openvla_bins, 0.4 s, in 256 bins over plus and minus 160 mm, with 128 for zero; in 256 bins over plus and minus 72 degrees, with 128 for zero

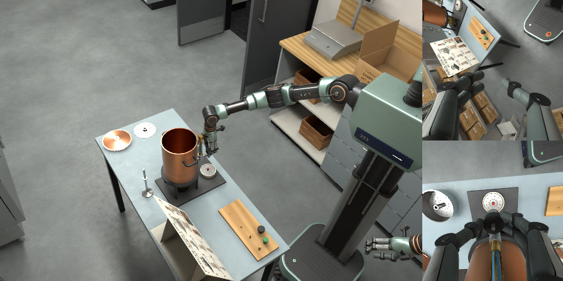R -10 42 1856, -3 68 73, 52 63 -57, 28, tips 0 -23 145, 12 21 146, -12 23 147. L 559 387 1247, -55 37 75, 77 57 28, 28, tips 0 23 145, 12 -22 147, -12 -22 146. Base. Camera 2363, 3 -69 -73

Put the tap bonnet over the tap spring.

128 128 128 126 170 173 26 128 126 128 128 129 128 128 130 128 128 128 128 128 128 128 58 128 128 128 128 128 128 128 128 128 128 128 128
